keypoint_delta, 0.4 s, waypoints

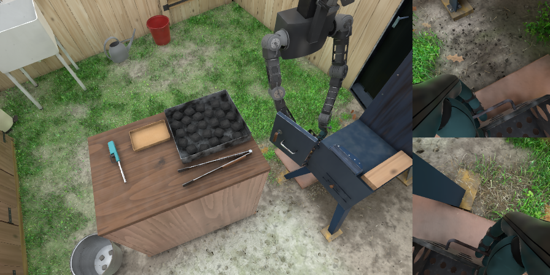R 595 1735 945, 62 79 -3, -75 58 -32, 10, tips 15 38 123, 21 66 124, 4 61 124, -12 61 120. L 792 1735 1033, -41 79 -45, -76 -57 -31, 9, tips 15 -39 123, 20 -65 124, 4 -60 122, -12 -60 120. Base. Camera 1870, -7 84 54, 100 8 0

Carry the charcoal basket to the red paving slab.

R498506497492506496507494502t506524490i499481493m500496499r500497499 L503506500507505502494495497t503477490i500518493m500508496r500502499 B500500500
